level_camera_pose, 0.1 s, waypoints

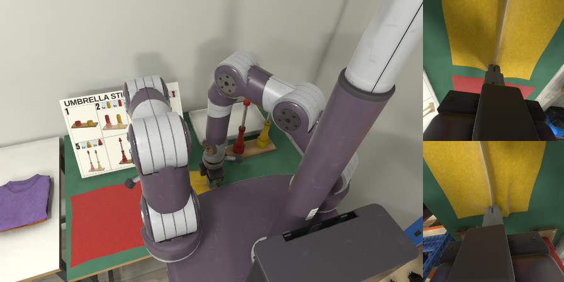R 44 880 599, 0 100 0, -31 0 95, 2. L -138 880 541, 0 100 0, 31 0 -95, 2. Base. Camera 1680, 4 74 68, 100 -5 0
R511720400500600500469500595002 L466720385500600500531500405002 B500500500

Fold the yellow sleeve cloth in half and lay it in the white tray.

R508700407500600501469500595001 L463700393500600500531500405001
